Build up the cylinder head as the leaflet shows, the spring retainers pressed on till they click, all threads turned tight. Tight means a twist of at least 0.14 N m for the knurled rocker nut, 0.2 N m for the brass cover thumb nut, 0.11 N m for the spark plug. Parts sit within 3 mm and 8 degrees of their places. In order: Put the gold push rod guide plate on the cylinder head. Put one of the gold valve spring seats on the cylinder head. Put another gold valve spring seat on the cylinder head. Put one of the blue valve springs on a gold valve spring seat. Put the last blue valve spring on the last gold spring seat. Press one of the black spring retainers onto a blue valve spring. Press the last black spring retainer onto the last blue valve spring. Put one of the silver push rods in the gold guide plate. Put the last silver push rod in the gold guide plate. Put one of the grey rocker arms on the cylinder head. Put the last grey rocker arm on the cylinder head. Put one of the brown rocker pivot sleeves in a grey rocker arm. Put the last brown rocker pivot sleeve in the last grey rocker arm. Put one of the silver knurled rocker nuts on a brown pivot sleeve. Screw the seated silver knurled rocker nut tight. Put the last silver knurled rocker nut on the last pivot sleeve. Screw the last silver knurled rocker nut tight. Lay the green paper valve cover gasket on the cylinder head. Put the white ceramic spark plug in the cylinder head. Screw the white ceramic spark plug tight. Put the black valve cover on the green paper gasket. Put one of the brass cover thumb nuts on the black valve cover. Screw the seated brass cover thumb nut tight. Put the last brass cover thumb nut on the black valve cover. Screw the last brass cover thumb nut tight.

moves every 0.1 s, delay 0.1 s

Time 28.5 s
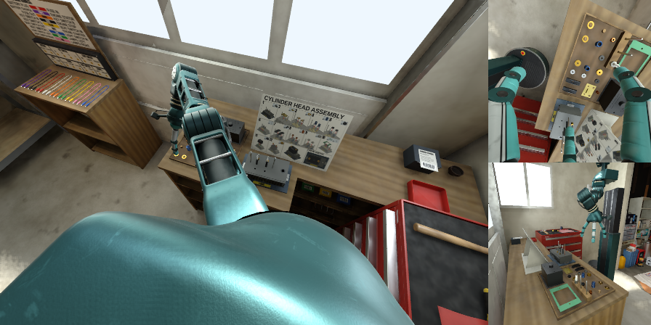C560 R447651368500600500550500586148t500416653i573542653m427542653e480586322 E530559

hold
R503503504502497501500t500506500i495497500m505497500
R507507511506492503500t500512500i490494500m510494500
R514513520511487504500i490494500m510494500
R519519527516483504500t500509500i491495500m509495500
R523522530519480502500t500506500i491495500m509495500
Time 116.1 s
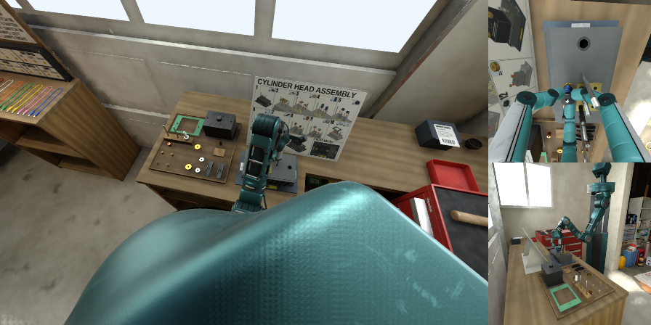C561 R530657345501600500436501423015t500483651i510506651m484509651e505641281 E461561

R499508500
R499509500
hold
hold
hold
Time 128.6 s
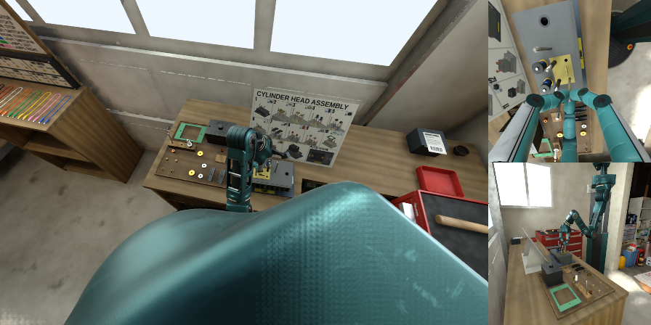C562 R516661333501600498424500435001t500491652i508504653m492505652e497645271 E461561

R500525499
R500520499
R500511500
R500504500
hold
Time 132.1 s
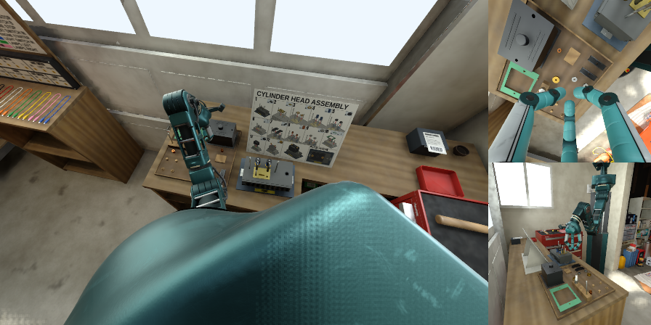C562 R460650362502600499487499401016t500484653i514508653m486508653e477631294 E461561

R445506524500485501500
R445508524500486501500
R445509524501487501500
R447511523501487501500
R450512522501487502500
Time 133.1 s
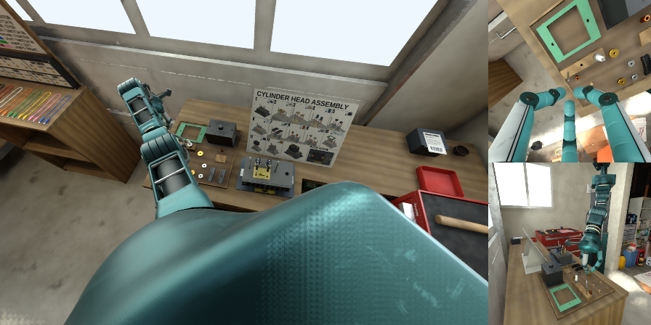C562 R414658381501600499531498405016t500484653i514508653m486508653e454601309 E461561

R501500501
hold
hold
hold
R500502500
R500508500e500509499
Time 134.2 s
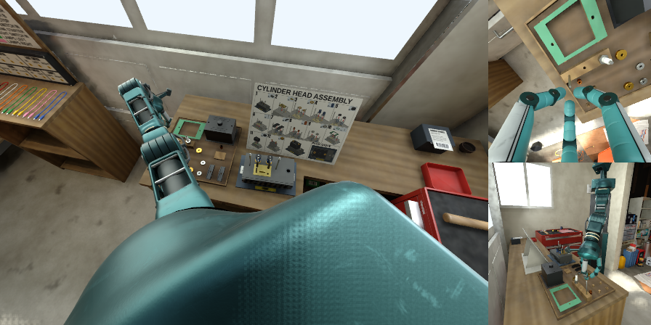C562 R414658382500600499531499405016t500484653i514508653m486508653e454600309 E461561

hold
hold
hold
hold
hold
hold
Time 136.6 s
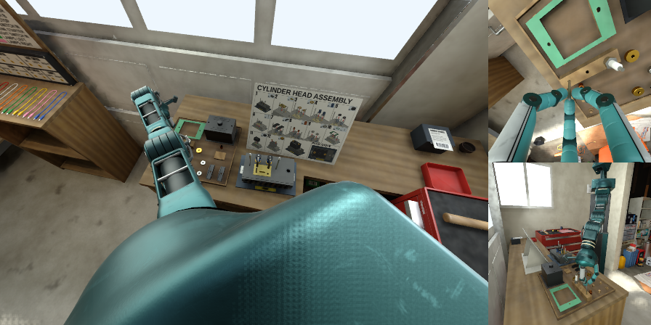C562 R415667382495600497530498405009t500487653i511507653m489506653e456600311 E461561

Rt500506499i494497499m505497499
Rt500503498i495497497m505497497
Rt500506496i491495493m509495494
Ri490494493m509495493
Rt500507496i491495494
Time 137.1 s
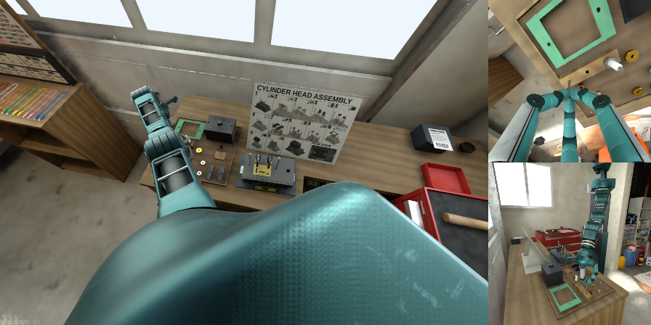C562 R415667382495600497530498405002t500490653i508505653m492504653e456600311 E461561

R500498500m508495495
R500486500
R501471499500501500500
R506456497500502500500
R513448494500504500500
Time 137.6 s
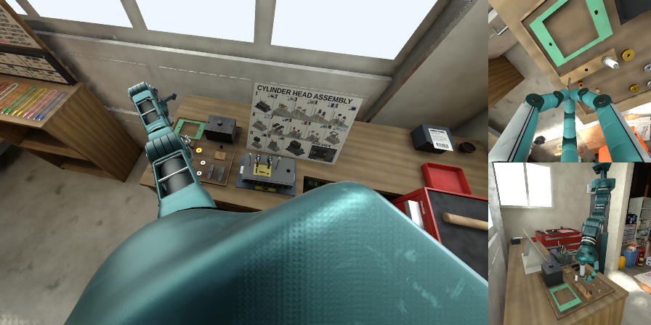C562 R415661382495600497530499404001t500491652i508504653m492504652e456602310 E461561

R527453489501509500500
R540463484502514501500
R549476480502518501500
R553484479503519501500
R555490479504520502500
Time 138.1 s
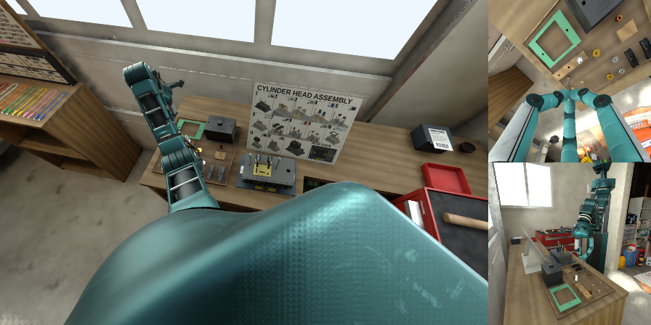C562 R430640376493600502511503401001t500491652i508504653m492504652e463614306 E461561

R556493479505519502500
R556493480507518503500
R556492481509517503500
R557491482511516502500
R557490483512515502500
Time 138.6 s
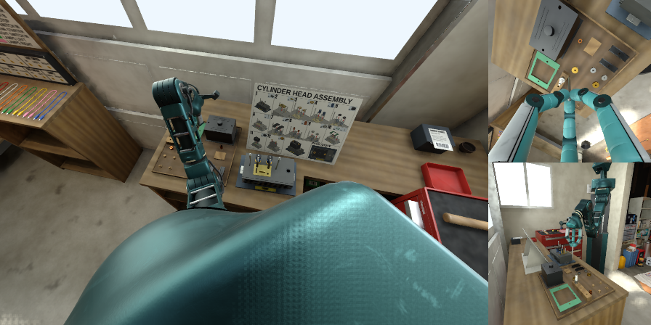C562 R459635365490598517478515404001t500491652i508504653m492504652e476629296 E461561

R557491482513513501500
R558492481512512500500
R558495479509512499500
R558498478505512498500
R555506475499511497500
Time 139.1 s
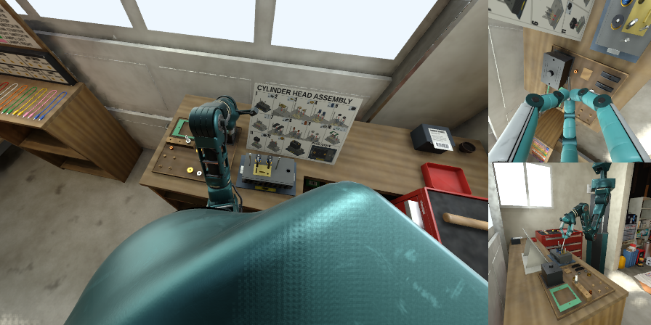C562 R489630356494591540456534417001t500491652i507504652m492504652e489639284 E461561

R552513473492510497500
R548519472486510498500
R544522472483509499500
R539526472480508501500
R534527474479506503500
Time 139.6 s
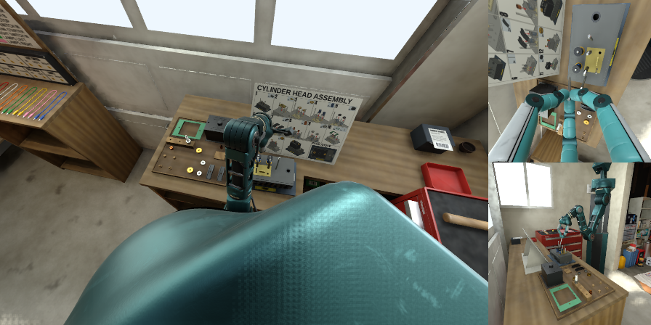C562 R515637342504596526442523422001t500491652i507504652m492504652e499642279 E461561

R525523480483504503500
R516517487489502502500
R507510493494500501500i493496496m508494495
R502503498m508494495
Rm508494495
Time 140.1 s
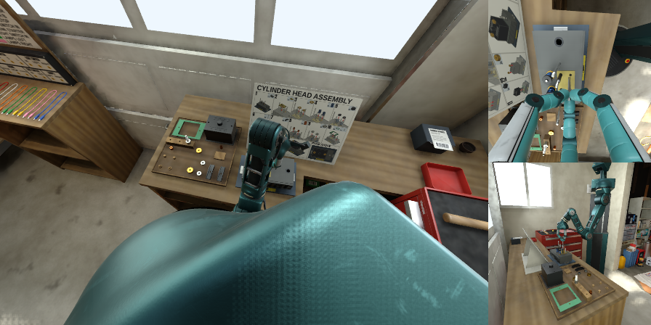C562 R527648331500600500437500422001t500491652i508504652m492504652e505642278 E461561

Rm508494496
Rm508494496
R500500500m508494495
Rm508494495
Rm508494495
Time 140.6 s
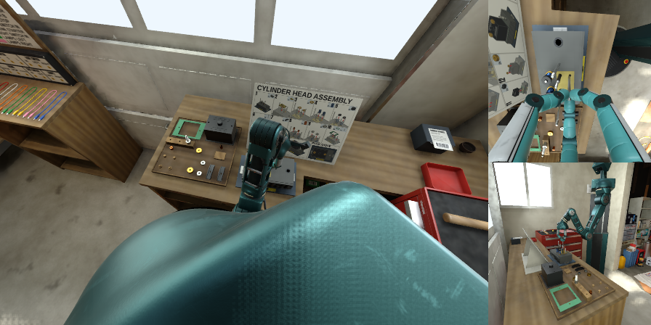C562 R527648331500600500437500422001t500491652i508504653m492504653e505642278 E461561

R500501500m507494495
R500506500500500501500m507494495
R501512499500500502500m507494495
R501516499m507494495
R500518500m507494495
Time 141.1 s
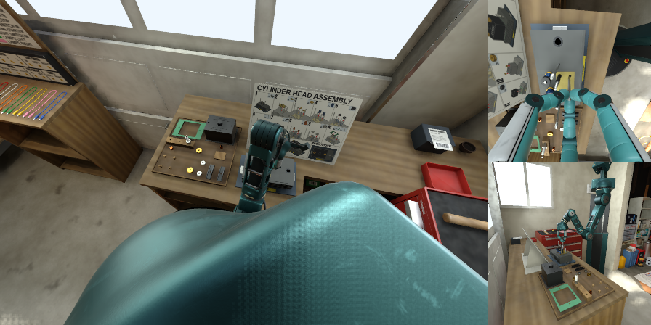C562 R527650331499600500437499422001t500491652i508504653m492504652e505642276 E461561

R499523500m507494495
R499526500m507493495
R500524500m507493496
R500518500m507493496
R500510500m507493495
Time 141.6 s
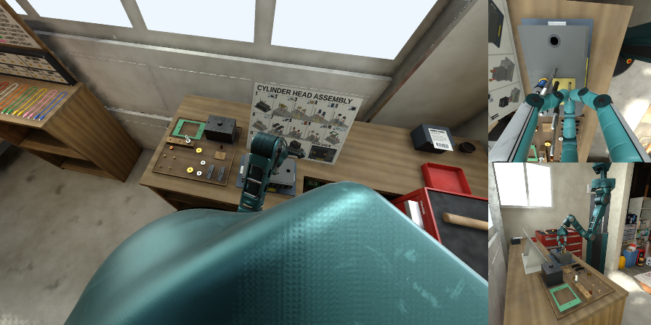C562 R527662331498600500437499422001t500491652i508504653m492504652e502645268 E461561

Rm508493495
Rm507493495
Rm507493495
Rm507493495
Rm507493495
Rm507493495
Rm507493495
Rt500505497i495497497m505495496
Rt500502499i498499499m502498499
Rt500499500i501500500m499500500
Rt500499500i501501500m499501500
Rt500498500i502501500m498501500
Rt500498500i502501500m498501500
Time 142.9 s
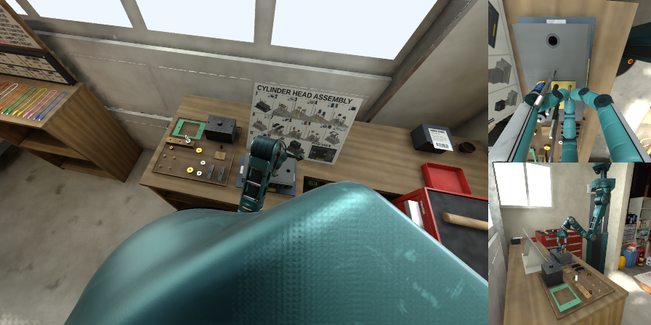C562 R527665331498600500437499422005t500489653i509505653m491505653e502646267 E461561

Rt500496500i504502500m497502500
Rt500497500m496502500
hold
hold
R500498500
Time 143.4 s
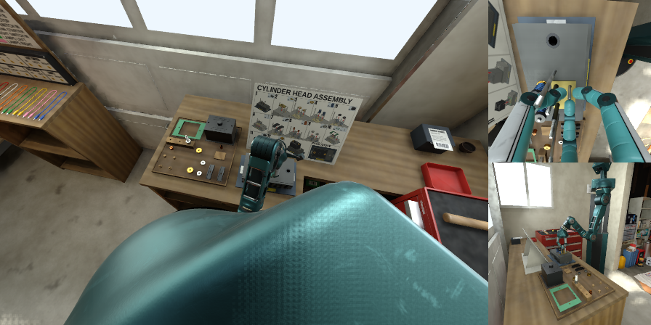C562 R527665331498600500437499422013t500485652i513507653m487507653e502646267 E461561

R500488500
R500476500
R500471500
R500474500
R500485500
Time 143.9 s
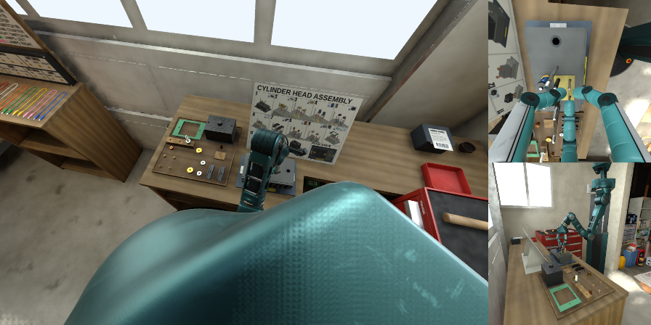C562 R527655331498600501437499422014t500485652i513508653m487508653e503644272 E461561

hold
hold
R500500500
R499500499t500497500i502501500m498501500
R491501494t500492500i507504500m493504500
R479504487500499500500t500487500i512507500m489506500
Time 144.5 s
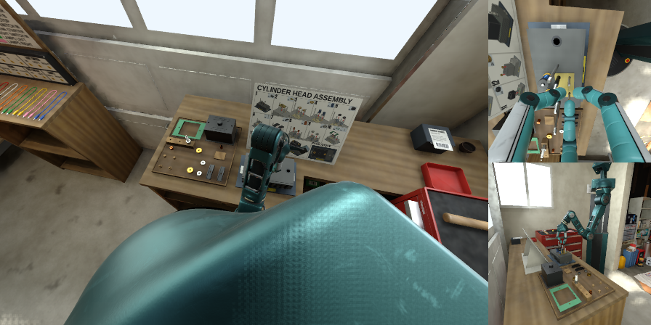C562 R527653331498600500437499422016t500484652i514508653m486508653e504643274 E461561

R465507481500498500500t500489500m490506500
R453511478500498500500
R446514483
R444515492499501500500
R445517507499504500500
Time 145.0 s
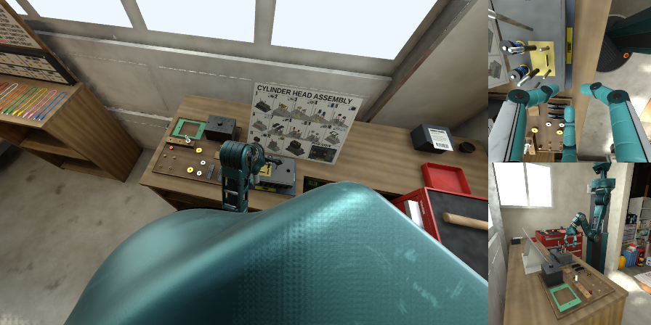C562 R508657323499600501439500421041t500471652i525514653m475514653e496647263 E461561

R448520522500506500500
R453522532500507500500
R456524534500507500500
R458526534500505500500
R462527531500504500500
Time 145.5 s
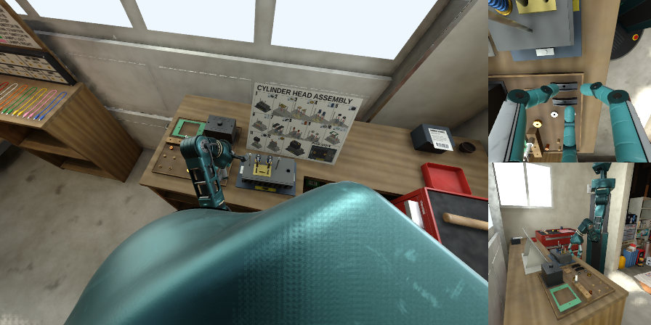C562 R479669335500600500431500428041t500471652i525515653m475514653e487646268 E461561

R471523523
R480516516501501501500
R491508508
R498502503
hold
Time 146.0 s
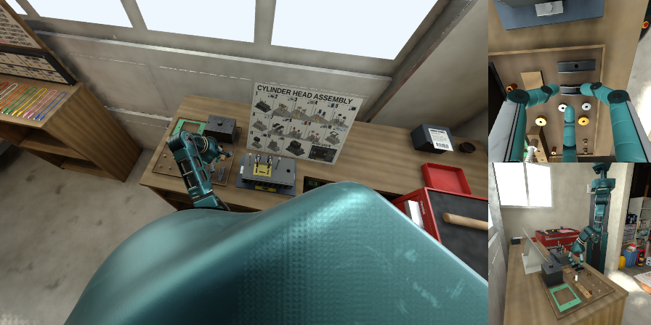C562 R468678344500600500428500430041t500471652i525515653m475514653e481642275 E461561

hold
hold
R498509499500497500500
R497518497500494500500
R498522497500495500500
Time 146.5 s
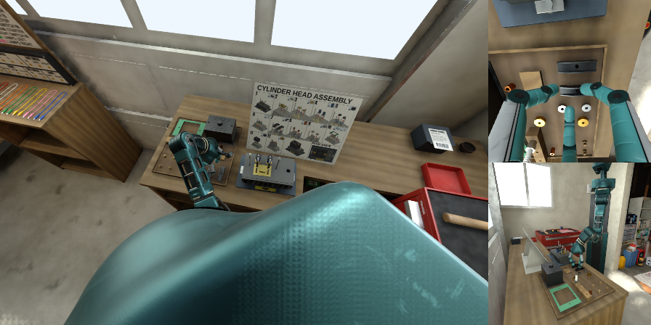C562 R468681344500600500431500428041t500471652i525515653m475514653e481642275 E461561

R500519499
R500512500
hold
R500501500
hold
hold
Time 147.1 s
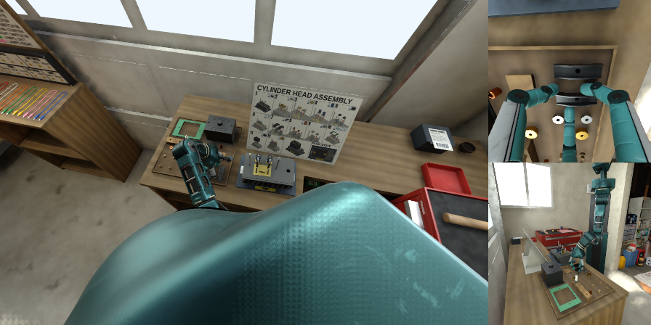C562 R467687344500600500433500426041t500471652i525514653m475514653e482644272 E461561

Rt500503500i497498500m503498500
Rt500505500i495497500m505497500
Rt500505500
Rt500505500i495497500m505497500
Rt500505500i495497500m505497500
Rt500505500i495497500m501500500
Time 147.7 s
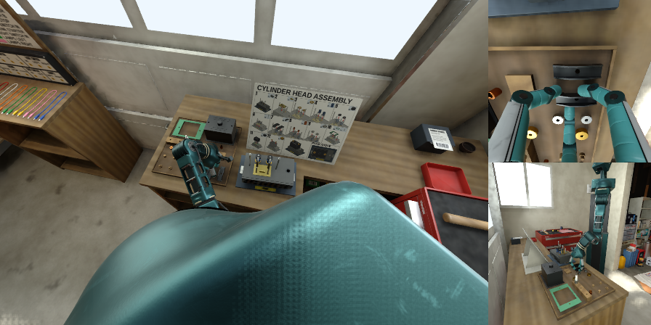C562 R467687344500600500433500426032t500476652i521512653m479512653e482644272 E461561

Rt500499500i494497500
Ri494496499
Ri494496499
Ri496498499
Rt500505498i495497497m506496497
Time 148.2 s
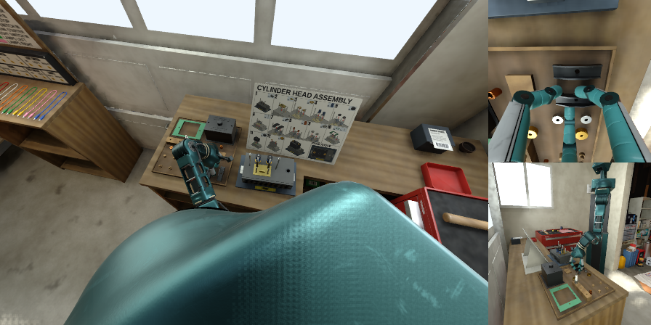C562 R467687344500600500433500426027t500477653i516509653m479512653e482644272 E461561

Rt500506498i494496496m508495497
R500499501
R500487500500498500500
R503472500500497500500
R512458501500495500500
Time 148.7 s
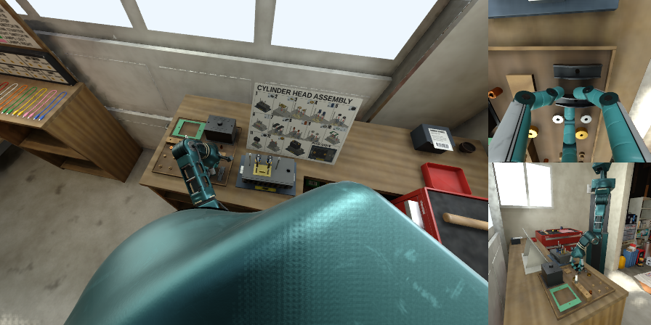C562 R467685343500600500433500425023t500481651i514508652m479512653e482644272 E461561

R523451501500493500500
R535451503500494500500
R543455506499496500500
R546458510
R548460511
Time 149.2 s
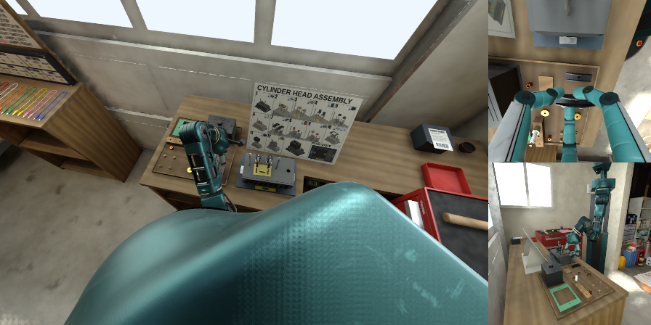C562 R481662345500600500441500419023t500481651i514508652m479512653e485642278 E461561

R551465507
R554472501500501500500
R555484493
R552496487500502500500
R536508488500503499500
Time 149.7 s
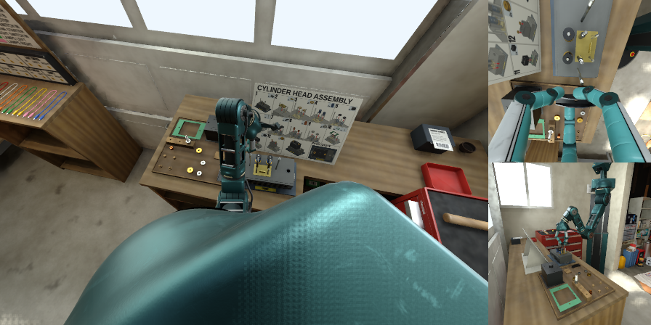C562 R508646347499600500440500420023t500481651i514508652m479512653e497637288 E461561

R519514493500504499500
R507511497
R501505499
hold
hold
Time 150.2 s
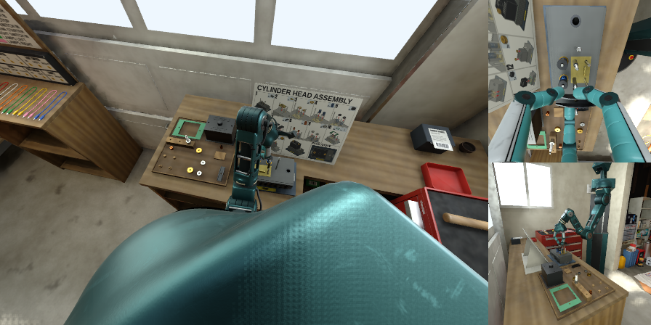C562 R519650343500600500437500422023t500481651i514508652m479512653e501639284 E461561

hold
R501506499500499501500
R501512499501497502500
R501517499
R500518500500499501500
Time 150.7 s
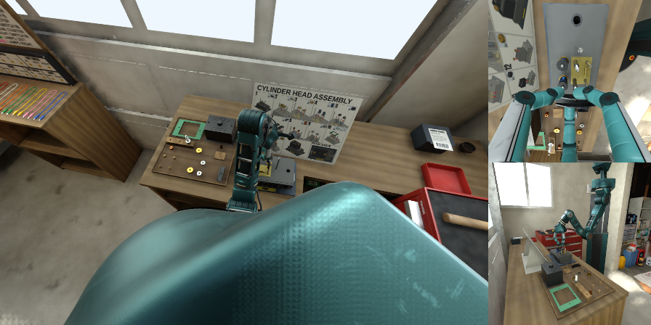C562 R519653343499600500439499421023t500481651i514508652m479512653e501640282 E461561

R500519500
R499517500
R499511500
hold
hold
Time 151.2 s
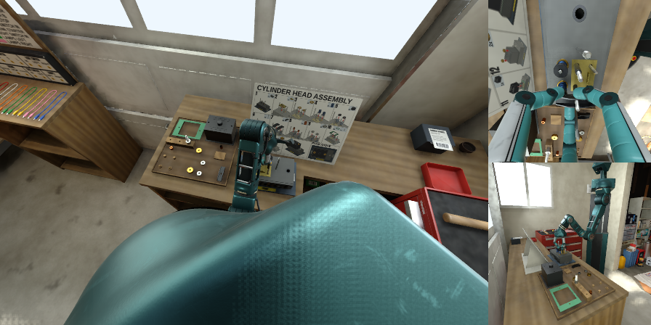C562 R519661343498600500439499421023t500481651i514508652m479512653e501643277 E461561

Ri496498499m507496497
hold
hold
Rt500501500i497498499m506497498
Rt500497500i502501499m503498498
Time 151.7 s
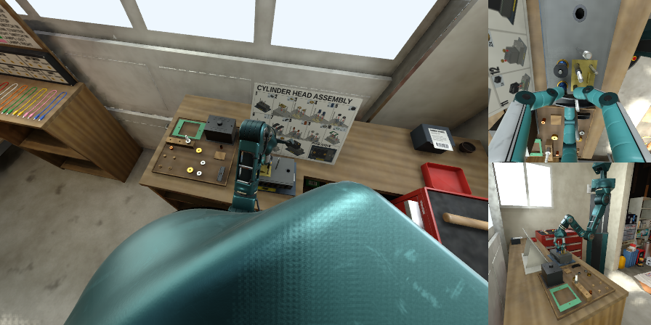C562 R519661343498600500439499421023t500481651i514508652m479512653e501643277 E461561

Rt500494501i507504500m500500499
Rt500493501i509505500m498501499
Rt500494501i509505501
Ri505503501
R500495500t500499500i502501500
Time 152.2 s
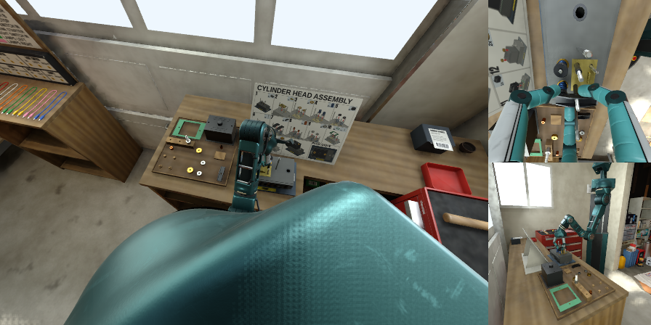C562 R519661343498600500439499421036t500474652i523513652m477513652e501643277 E461561

R500486500
R500478500i499500500
R500473500
R496474504
R488481511500501500500
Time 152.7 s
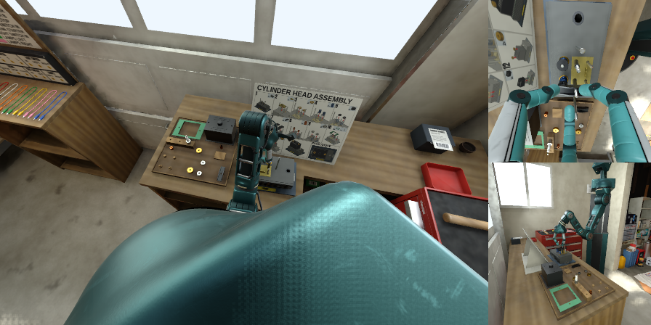C562 R519652343498600501439499421037t500473652i523513653m477513652e501640281 E461561

R475489518500502500500
R460496524500503499500
R452506517499503499500
R450518502
R453529486500501500500
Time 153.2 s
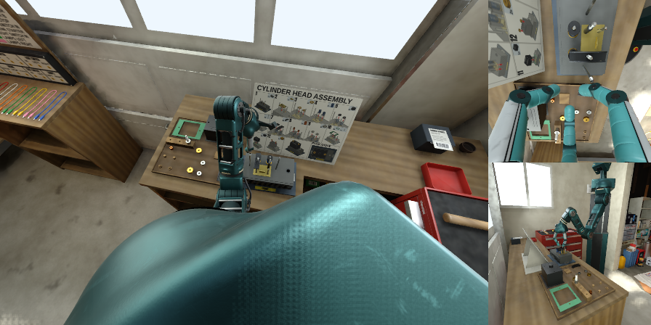C562 R501650351499600500436499423037t500473652i523513653m477513652e494636290 E461561

R455534476501501499500
R461539474501502499500
R469545479500503500500
R480545487
R491537495
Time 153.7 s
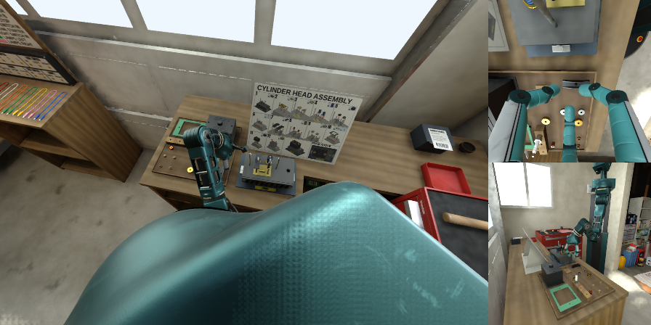C561 R481670341500600500433500425037t500473652i523513653m477513652e486643274 E461561

R497524499
R500511500
hold
hold
hold
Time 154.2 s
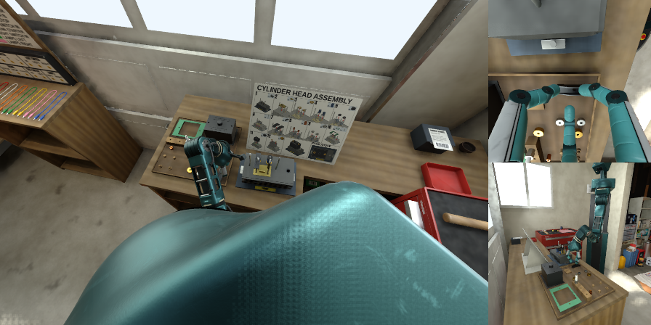C562 R479679340500600500433500425037t500473652i523513653m477513652e487645269 E461561

hold
R499509500t500499500i501501500m499501500
R498518499500501499500
R499521499
R499518500
R500511500
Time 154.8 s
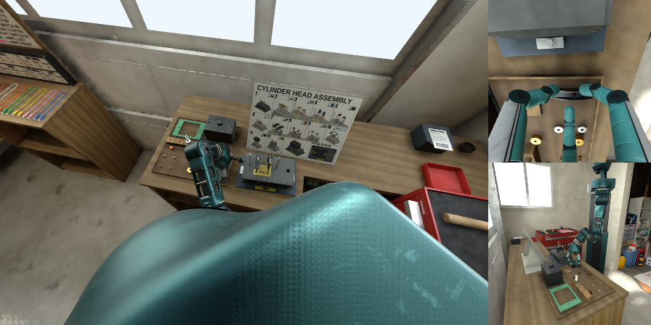C562 R479684340501600500433500426039t500472652i524514653m476514652e487646267 E461561

hold
hold
R500500500
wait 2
Rt500505500i495497500m504498500
hold
Rt500505500
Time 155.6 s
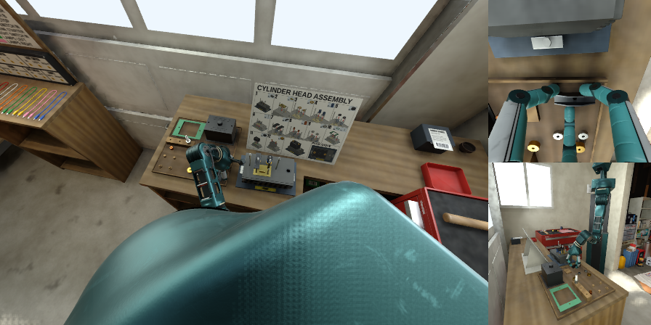C562 R479687340501600500433500426038t500473652i523513653m476514652e487646267 E461561

Rt500505500i495497500m504498500
Rt500505500i495497500m504498500
Rt500501500i495497500m499500500
Rt500499500i494497500
Ri493496499
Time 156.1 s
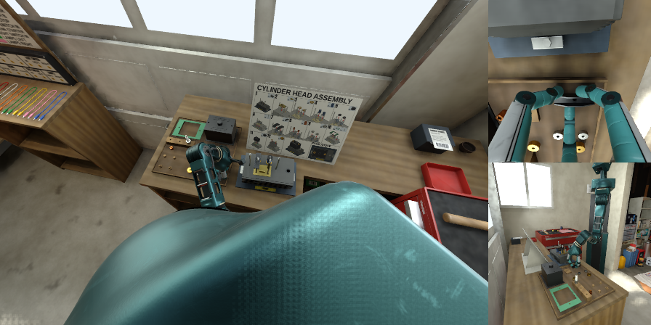C562 R479687340501600500433500426027t500480653i518510654m479512653e487646267 E461561

Rt500501500i497499499m502499500
Rt500505499i495497497m506496498
Rt500506498i494497496m508495497
hold
R500492500
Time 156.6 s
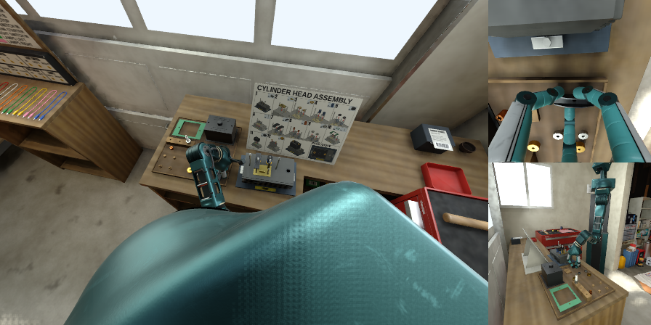C562 R479687340500600500433500426024t500481652i514508653m478513653e487646267 E461561

R500478500500499500500
R503461502500498500500
R509448504500497500500
R518442509
R529445515499498500500
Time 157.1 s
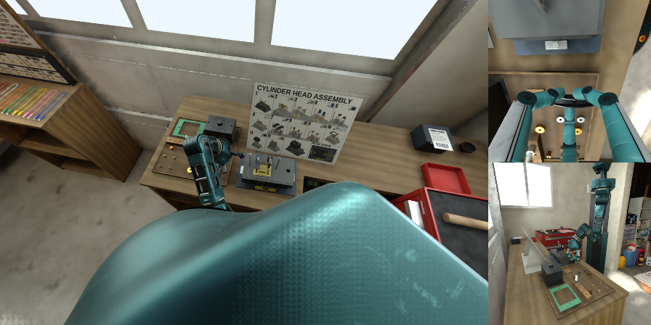C562 R481673341500600501435501424022t500483652i513507652m478513653e487645271 E461561

R540453519
R548460521499499500500
R553468515500499500500
R556475504500498500500
R556485491500499500500
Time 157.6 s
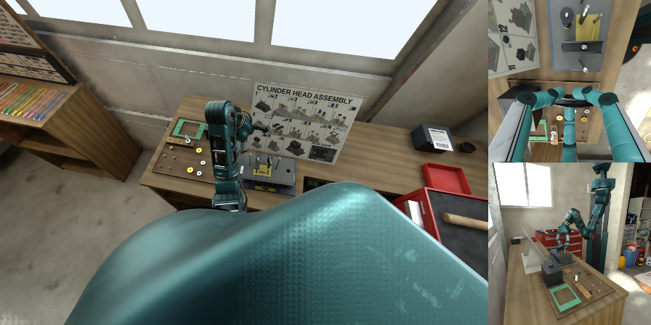C562 R502649349500600500437500423022t500483652i513507652m478513653e493637288 E461561

R556496481501501499500
R549504477
R536506481
R521505488
R508502495499500500500
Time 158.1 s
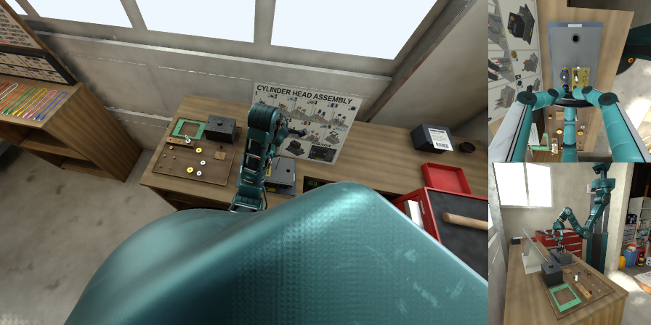C562 R528647342500600501437501423022t500483652i513507652m478513653e505638285 E461561

hold
R500500501
hold
hold
hold
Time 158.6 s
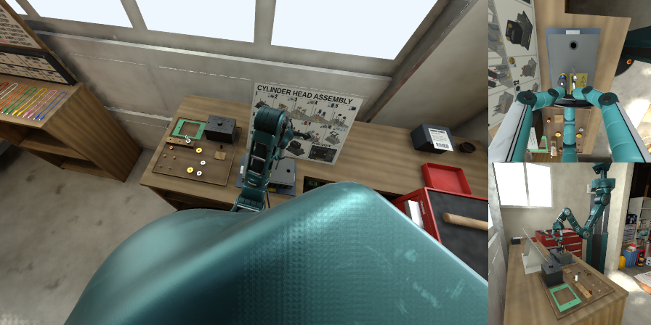C562 R530647340500600500437500423022t500483652i513507652m478513653e507638284 E461561

hold
R500505499500497501500
R501511499500495502500
R502514498499494503500
R502514499499495503500
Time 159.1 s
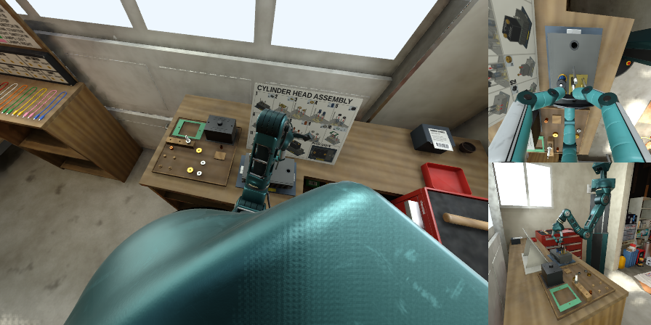C562 R531650340498600499440499420022t500483652i513507652m478513653e507639282 E461561

R502515500
R500517500500499500500
R499518500
R499517500
R500511500
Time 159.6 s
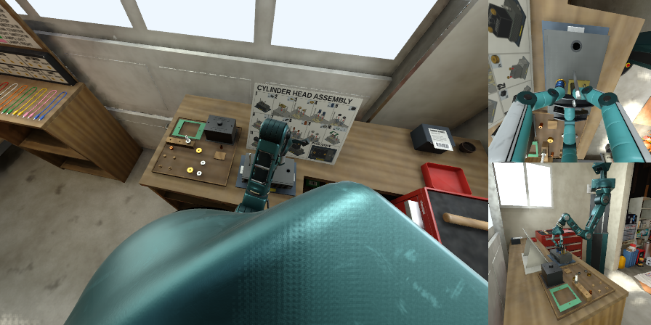C562 R531659340497600498443497418022t500483652i513507652m478513653e506642278 E461561

hold
hold
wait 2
Rt500500499i497498499m506496498
Rt500497500i502501499m504498498
Rt500493501i508505500m501500499
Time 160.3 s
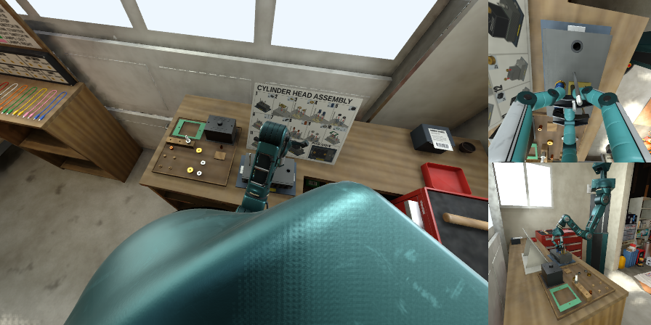C562 R531661340497600499443497418021t500483651i513507652m478513653e506642276 E461561

Rt500492502i509505501m500500499
Rt500492502i509505502
Rt500496501i505503501
R500495500t500499500i502501500
R500487500
